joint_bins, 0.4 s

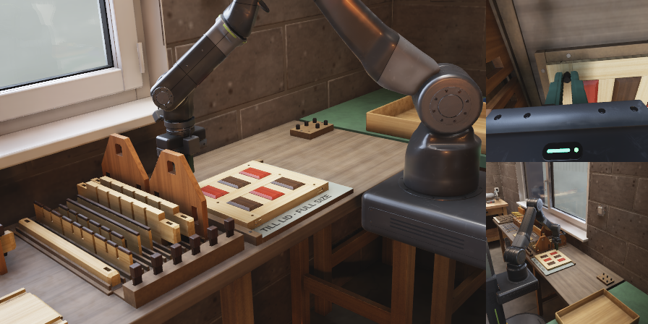R joints -35 54 77 0 49 35, 555 265 857, 0 0 -100, 0 -100 0, 11. Torso joints 484. Base. Camera -434 1043 1359, 67 -66 -35, -71 -70 -6

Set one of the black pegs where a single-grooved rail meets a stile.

128 129 127 128 129 128 52 128 128 128 128
